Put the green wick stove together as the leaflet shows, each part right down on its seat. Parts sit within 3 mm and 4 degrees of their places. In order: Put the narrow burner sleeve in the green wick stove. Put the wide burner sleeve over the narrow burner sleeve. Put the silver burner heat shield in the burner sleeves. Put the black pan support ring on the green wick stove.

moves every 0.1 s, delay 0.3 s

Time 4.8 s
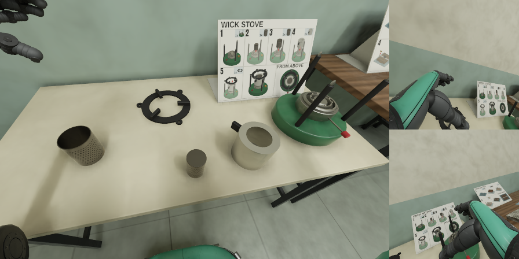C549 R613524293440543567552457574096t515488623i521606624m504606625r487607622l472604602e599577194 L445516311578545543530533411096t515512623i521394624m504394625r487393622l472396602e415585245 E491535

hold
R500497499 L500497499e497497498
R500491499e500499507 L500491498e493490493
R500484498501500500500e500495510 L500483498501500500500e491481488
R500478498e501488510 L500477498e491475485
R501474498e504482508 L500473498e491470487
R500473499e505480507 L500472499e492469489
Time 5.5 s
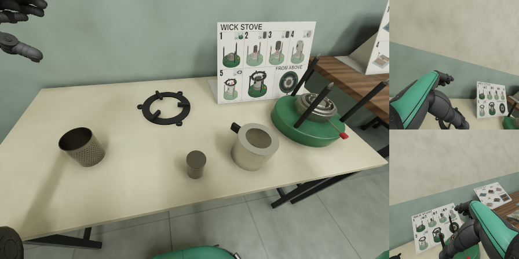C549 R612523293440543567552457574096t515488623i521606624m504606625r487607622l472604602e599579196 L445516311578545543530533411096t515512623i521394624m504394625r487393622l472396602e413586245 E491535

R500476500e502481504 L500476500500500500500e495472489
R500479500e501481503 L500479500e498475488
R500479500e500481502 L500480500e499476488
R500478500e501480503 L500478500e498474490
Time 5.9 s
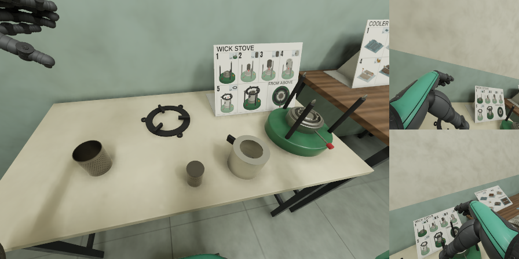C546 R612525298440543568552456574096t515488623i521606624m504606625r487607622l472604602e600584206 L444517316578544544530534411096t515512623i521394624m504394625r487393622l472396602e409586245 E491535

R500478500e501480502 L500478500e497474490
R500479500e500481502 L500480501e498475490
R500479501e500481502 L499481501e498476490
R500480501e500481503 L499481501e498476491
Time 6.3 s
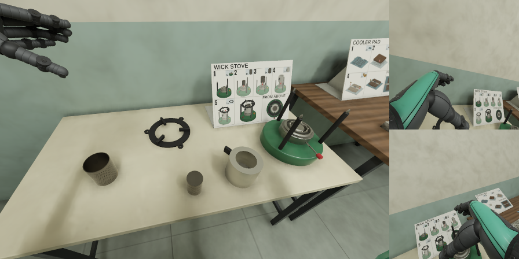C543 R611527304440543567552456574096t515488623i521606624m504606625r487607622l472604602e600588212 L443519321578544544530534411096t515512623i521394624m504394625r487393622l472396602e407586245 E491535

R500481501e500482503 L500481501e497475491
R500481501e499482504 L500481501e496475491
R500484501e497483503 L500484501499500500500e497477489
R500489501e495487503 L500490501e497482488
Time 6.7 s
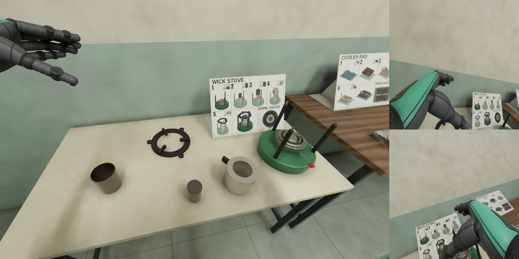C541 R610529308440543567551456574096t515488623i521606624m504606625r487607622l472604602e599590218 L442522326578544544531534411096t515512623i521394624m504394625r487393622l472396602e405587246 E491535

R500496501499500500500e496495504 L499497501e496491491
L499501501
hold
hold
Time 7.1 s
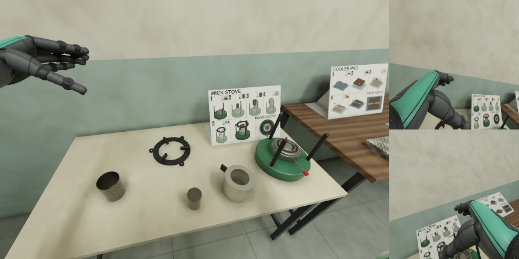C539 R609533312440543567551457574096t515488623i521606624m504606625r487607622l472604602e597593223 L441526329578545543530533411096t515512623i521394624m504394625r487393622l472396602e403586245 E491535

hold
B500499499
B502493491
B504481477
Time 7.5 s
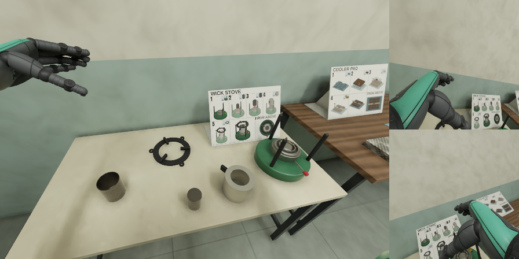C539 R609533312439543567551457574096t515488623i521606624m504606625r487607622l472604602e597593223 L441526329578545543531533411096t515512623i521394624m504394625r487393622l472396602e403586243 E491535

B507468462
B509457449
R507503502 B510448438
B511441431
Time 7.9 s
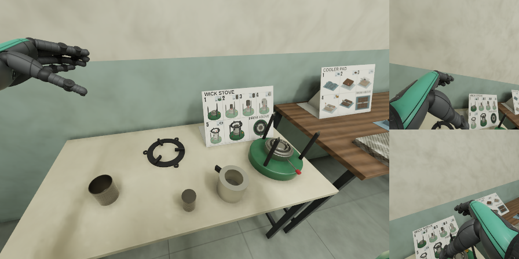C539 R609532312440544567551457574096t515488623i521606624m504606625r487607622l472604602e598593225 L441526329578544544531533411096t515512623i521394624m504394625r487393622l472396602e403586242 E491535

B511438427
B511438426
B511441429
B510446436
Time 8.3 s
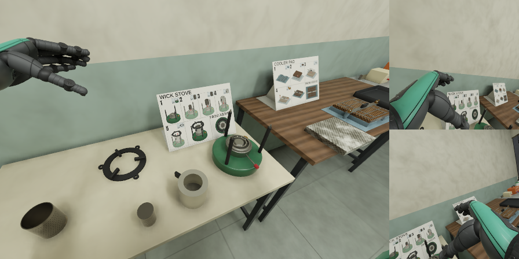C539 R609533312440543567551457574096t515488623i521606624m504606625r487607622l472604602e594593224 L441526329578545543530533411096t515512623i521394624m504394625r487393622l472396602e399586239 E491535

B509455446
B507466459
B505478474
B502490489
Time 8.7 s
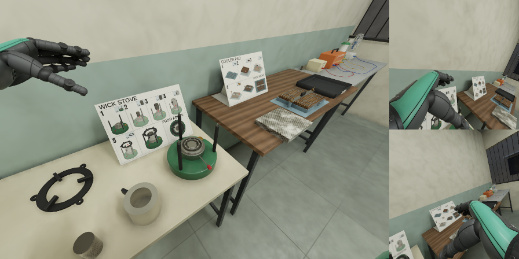C539 R609533312439543567551458575096t515488623i521606624m504606625r487607622l472604602e594593223 L441526329578545543530533411096t515512623i521394624m504394625r487393622l472396602e399586240 E491535

hold
hold
hold
hold
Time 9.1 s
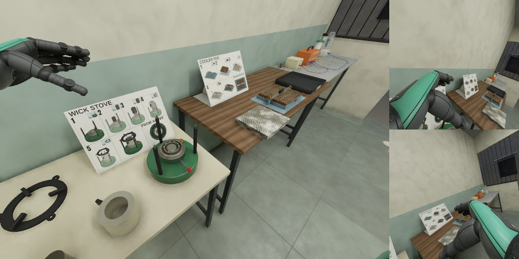C539 R609533312439543567551458574096t515488623i521606624m504606625r487607622l472604602e596593223 L441525329578545543530533411096t515512623i521394624m504394625r487393622l472396602e402586243 E491535

hold
hold
hold
hold
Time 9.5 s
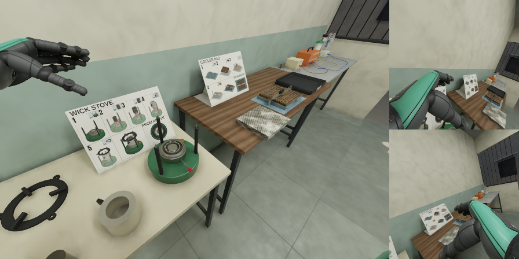C539 R609533312439543567551457574096t515488623i521606624m504606625r487607622l472604602e597593223 L441526329578545544531533411096t515512623i521394624m504394625r487393622l472396602e402586243 E491535

hold
hold
E510502
E535507
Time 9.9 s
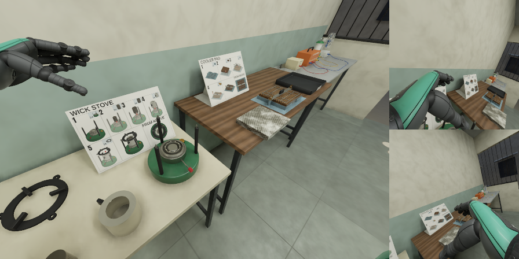C539 R609533312440543567551457574096t515488623i521606624m504606625r487607622l472604602e597593223 L441526329578545544531533411096t515512623i521394624m504394625r487393622l472396602e403586244 E491535

E568515
E599521
E616525
E615524
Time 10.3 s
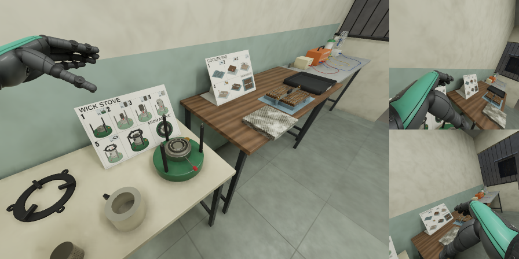C540 R615533304444543571556457571096t515488623i521606624m504606625r487607622l472604602e597592217 L448525333581545538524533409096t515512623i521394624m504394625r487393622l472396602e404585251 E495535

E595520
E561513
hold
hold
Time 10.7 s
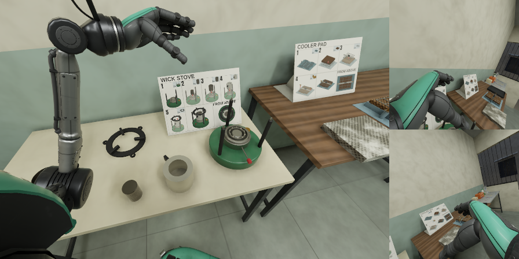C545 R638531247481543588582457538096t515488623i521606624m504606625r487607622l472604602e582590177 L501523347589545498481533408096t515512623i521394624m504394625r487393622l472396602e425583292 E521541

hold
hold
hold
hold
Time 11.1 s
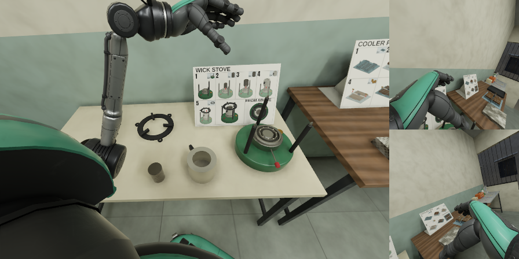C547 R639530227495543590587457525096t515488623i521606624m504606625r487607622l472604602e574590165 L520523346588545484467533412096t515512623i521394624m504394625r487393622l472396602e436583304 E530543

hold
Lr500502500
Li501500500m501500500r500520501l501508504
Li502500500r501552487l503537506
Lm502500500r502563458l507561486
Li502500500r502544447l506555457
Lr502516459l505528453
Lr501502485
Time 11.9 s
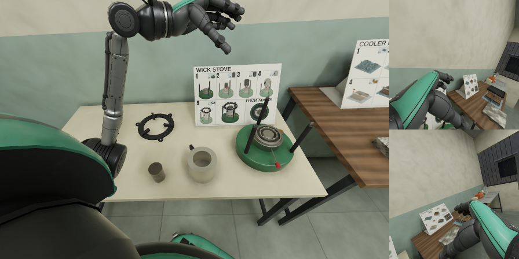C547 R639530226495543590587457525096t515488623i521606624m504606625r487607622l472604602e574590165 L520523346588545484467533412096t515512623i522395624m505394625r488416622l473407607e436583304 E530543

Ll500499491
L499501500t500498501i500506501m500503500r500499497l500499497
L494508499499500501500t500495501i500507501m500505500
L487517497499501502500m500505500r500499497l500500499
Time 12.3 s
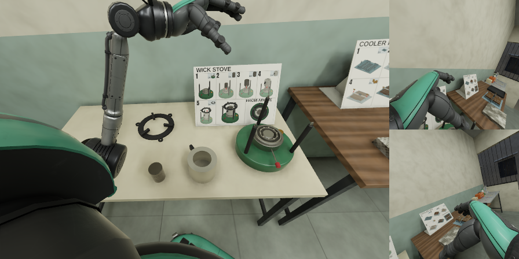C547 R639530226495543590587457525096t515488623i521606624m504606625r487607622l472604602e574590165 L520523346588545484467533412096t515512623i524395624m506394625r490460569l479462563e436583304 E530543

L479528495498501503500t500495501m500505500
L472537494498501503500t500495501i500502500m500502500
L469542494497502504500t500490502i500504501m500504501r500500498l500500498
L468543493497502504500t500499500i500499500m500501500r499500500l501500500
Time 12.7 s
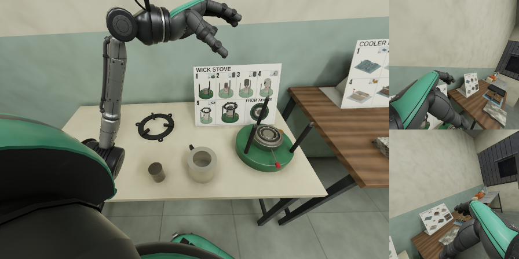C547 R639530226495543590587457525096t515488623i521606624m504606625r487607622l472604602e573590165 L517526345587546484467532411093t515508624i524401625m506398625r490460566l478461560e433585301 E530543

L467544493497502505500i500498500r500500501
L467544493497502505500r500500501l500500501
L467544493497502505500e493510462
L466544494497502505500e495507463
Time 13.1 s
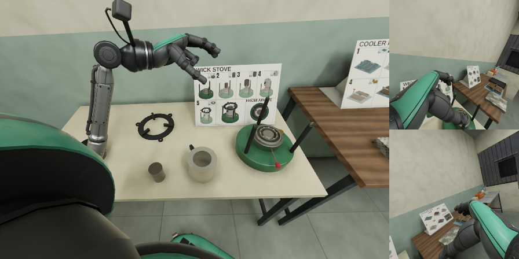C547 R639530226495543590587457525096t515488623i521606624m504606625r487607622l472604602e574590165 L505543343585549480464527411083t515501625i524404626m506402626r490460565l479461559e426592285 E530543

L466544493497502505500e495504465
L466544493497502505500
L466544493497502504500
L466543493497502504500
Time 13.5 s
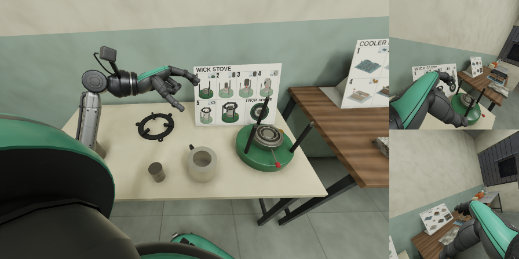C547 R639530226495543590587457525096t515488623i521606624m504606625r487607622l472604602e574590165 L491561339581554477461521411088t515504625i524401626m506401625r490460566l478461560e423596268 E530543

L466543493497502505500
L466543493497502505500
L466543493497502505500
L466543493497502505500
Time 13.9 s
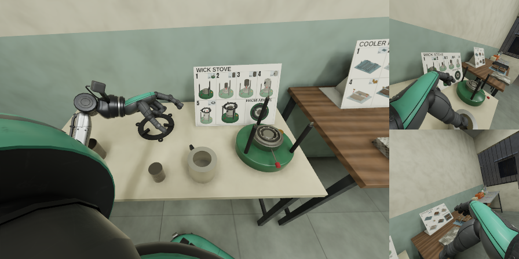C547 R639530226495543590587457525096t515488623i521606624m504606625r487607622l472604602e574590165 L476580336578557473457515411088t515504625i524401626m506401625r490460566l478461560e421597255 E530543

L465543493496502505500
L465542493497502505500
L466541493497502505500
L469538493497501504500
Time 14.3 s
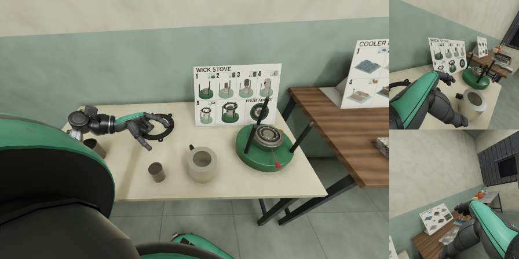C547 R639530226495543590587457525096t515488623i521606624m504606625r487607622l472604602e574590165 L462598332573561468454508411088t515504625i524401626m506401625r490460566l478461560e419595248 E530543

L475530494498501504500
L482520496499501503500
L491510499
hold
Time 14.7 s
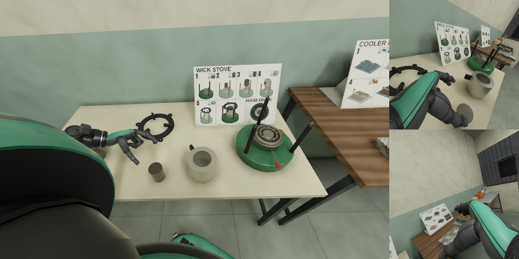C547 R639530226495543590587457525096t515488623i521606624m504606625r487607622l472604602e574590165 L448615329569563463452501412088t515504625i524401626m506401625r490460566l478461560e416593245 E530543

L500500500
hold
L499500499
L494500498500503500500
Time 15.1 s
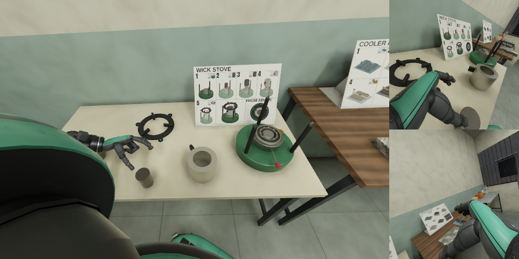C547 R639530226495543590587457525096t515488623i521606624m504606625r487607622l472604602e574590165 L443621328567564462451499413088t515504625i524401626m506401625r490460566l478461560e415593245 E530543

L488500495500506500500t500498500i500502500m500503500
L480502490500511500500t500495500i500504500m500505500
L478507485500513500500i500504500
L493514482500510500500t500496500i500504500m500505500
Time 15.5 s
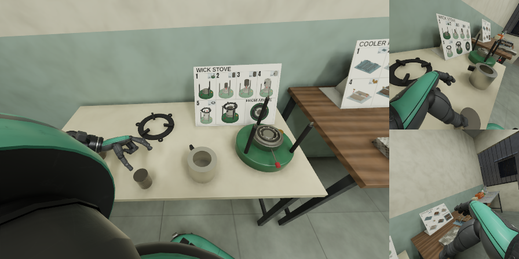C547 R639530226495543590587457525096t515488623i521606624m504606625r487607622l472604602e573590165 L441621327566564460449499414088t515504625i524401626m506401625r490460566l478461560e414592246 E530543

L511521481t500496500i500504500m500504500
L519522483t500499500i500499500m500501500
L517518486t500494500i500502500m500502500r500500499l501500499
L513513489t500499500m500502500r500500499l501500500
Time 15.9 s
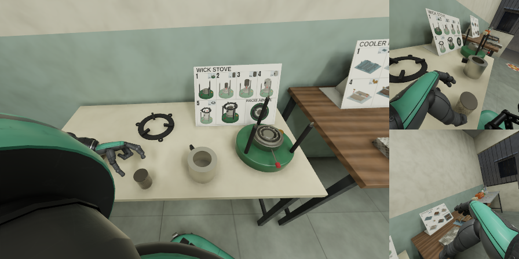C547 R639530226495543590587457525096t515488623i521606624m504606625r487607622l472604602e574590165 L436625320560564452437500422077t515499625i524407626m506407625r490460566l478461560e411590247 E530543

L508509493t500494500i500508500m500508500r500500501
L504505497t500490500i500511500m500512500r500500501
L502502499t500489500i500511500m500512500
Lt500490500i500511500m500512500
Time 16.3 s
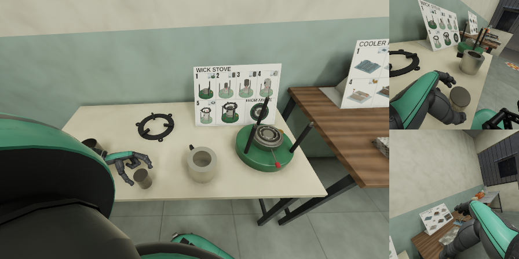C547 R639530226495543590587457525096t515488623i521606624m504606625r487607622l472604602e573590165 L442632315559564451437499422071t515495625i524409626m506410625r490460566l479461559e415592242 E530543

Lt500498500i500505500m500505500
Lt500503500i500502500m500499500
Lt500494499i500502499m500503499r500500499l500500499
Lt500485498i499505499m500506498r500500497l500500497
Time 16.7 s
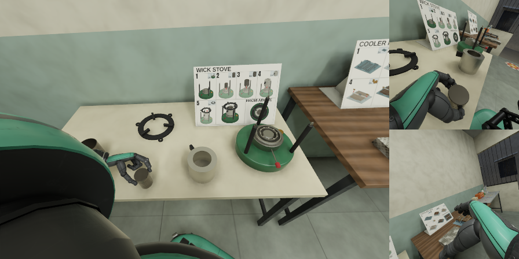C547 R639530226495543590587457525096t515488623i521606624m504606625r487607622l472604602e573590165 L443633314559564451437499422050t515487625i524422626m506422626r490460566l479461560e415592241 E530543

Lt501479497i499508499m500509498
Lt501482497r500500497
Lt501481497i499511499m500512498r500500497l501499497
Lm500512497r500500497
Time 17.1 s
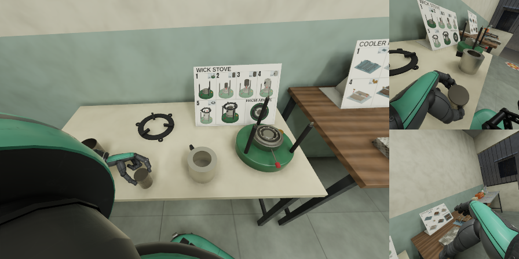C547 R639530226495543590587457525096t515488623i521606624m504606625r487607622l472604602e574590165 L443633314559564451437499422049t515486624i524422625m506423625r490460565l479461558e415592241 E530543

Lr500500497
L500498500i499510498m500511497r500500497l500500498
L500490500
L502480501r500499497l500500498
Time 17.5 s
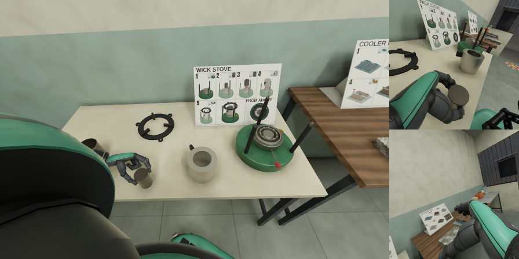C547 R639530226495543590587457525096t515488623i521606624m504606625r487607622l472604602e574590165 L443633314559564451437500422048t515486624i524423626m506423625r490460561l479460555e415592241 E530543

L509470503
L518465507
L529467512500499500500i499509499r499499499l500499499
L538471516499498500500
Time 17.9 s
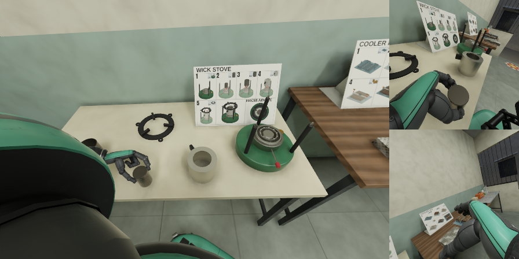C547 R639530226495543590587457525096t515488623i521606624m504606625r487607622l472604602e574590165 L444628315559564452437499422048t515486624i524423625m506424625r490460558l479460553e415592240 E530543

L543474517499498499500
L545475518500498499500t501480497r500499499l500499499
L546475519e511509521
L545475519500498500500e512509524
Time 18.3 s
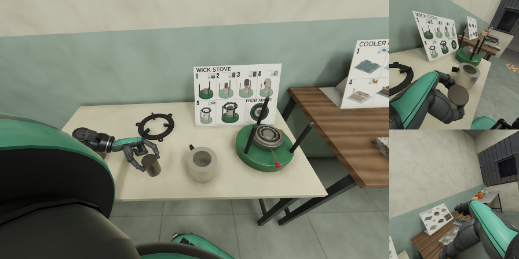C547 R639530226495543590587457525096t515488623i521606624m504606625r487607622l472604602e574590165 L457614320560564452438499421048t515486624i524423625m506423625r490459557l478459551e415592243 E530543

L545475519500497500500
L545475518
L545475518501498499500
L545475519501498499500
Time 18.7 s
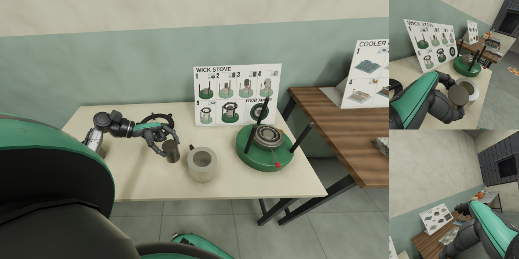C547 R639530226495543590587457525096t515488623i521606624m504606625r487607622l472604602e574590165 L476604328561564453440499420048t515486624i524423625m506423625r490458556l478458551e419596252 E530543

L545475519500498500500
L545475519500498500500
L544475519500497500500
L544475519e526497534
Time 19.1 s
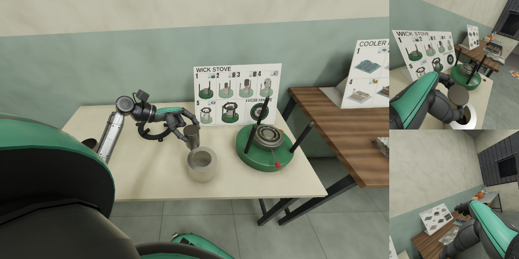C547 R639530226495543590587457525096t515488623i521606624m504606625r487607622l472604602e574590165 L495594336562564455442499419048t515486624i524423625m506423625r490458556l478458551e424597265 E530543

L545476519500498499500
L546476518500498499500
L546477519501497500500
L546478518501497500500
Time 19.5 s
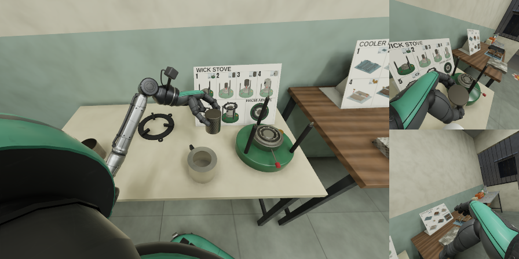C547 R639530226495543590587457525096t515488623i521606624m504606625r487607622l472604602e574590165 L514584344563564456444499417048t515486624i524423625m506423625r490458556l478458551e432596281 E530543

L548485516
L551494514500497499500
L551508510
L549520506500497500500
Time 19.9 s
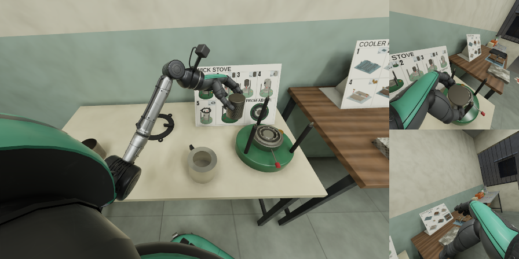C547 R639530226495543590587457525096t515488623i521606624m504606625r487607622l472604602e573590165 L533575352564564458446499416048t515486624i524423625m506423625r490458556l478458551e445592295 E530543

L544531501500497500500
L539537498501497500500e512503495
L534541495e502501499
L530540495500498500500e501500500
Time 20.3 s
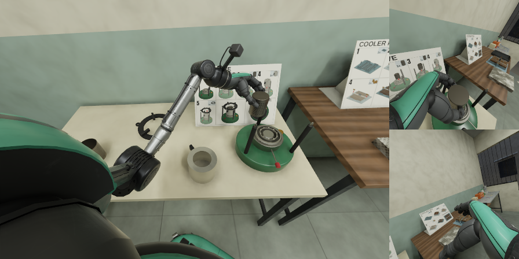C547 R639530226495543590587457525096t515488623i521606624m504606625r487607622l472604602e573590165 L554579356566564460448499414048t515486624i524423625m506423625r490458556l478458551e458589300 E530543

L523533496e504501498
L516523497500498500500e503500499
L508512499
hold
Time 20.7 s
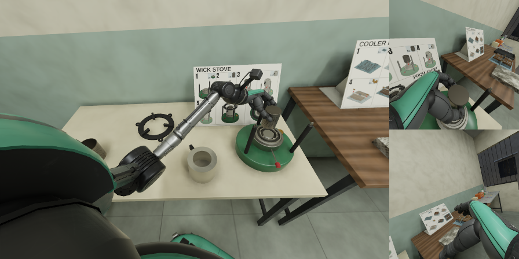C547 R639530226495543590587457525096t515488623i521606624m504606625r487607622l472604602e574590165 L568594354566564461450499413048t515486624i524423625m506423625r490458556l478458551e461589299 E530543

hold
hold
L501509500501500500500
L502518499502500501500
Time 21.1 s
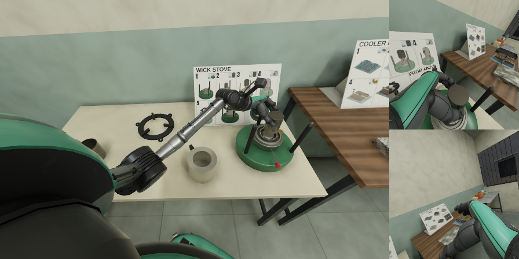C547 R639530226495543590587457525096t515488623i521606624m504606625r487607622l472604602e573590165 L571599354567564462452499412048t515486624i524423625m506423625r490458556l478458551e462589299 E530543

L501521499
L500517500
L499514500
L500510500
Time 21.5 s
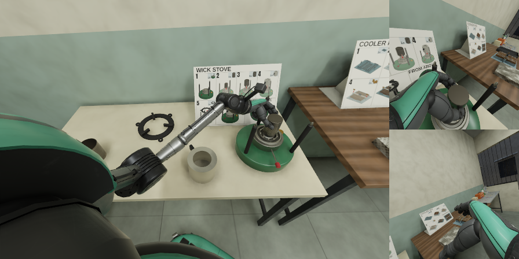C547 R639530226495543590587457525096t515488623i521606624m504606625r487607622l472604602e573590165 L571603354567565463452500412048t515486624i524423625m506423625r490458556l478458551e462589298 E530543

L500505500
hold
hold
Lt501485498i499507499m500508498r500499500
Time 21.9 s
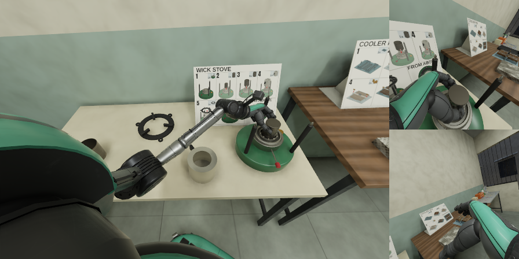C547 R639530226495543590587457525096t515488623i521606624m504606625r487607622l472604602e574590165 L571608354567565463452500412048t516486624i524423626m506424625r490458556l478458551e462590297 E530543

Lt500495500i500502500m500503500
Lt500501500i500499500m500499500r500501500
Lt500501500i500499500m500499500r500501500
Lt500501500i500498500m500498500
Lt500502500i500498500m500498500
Lt499505500i500494500m500493500r500500501l500501501
Lt499510500i500489500m500488500r500502503
Li500489500m500489500r500501506l500501504
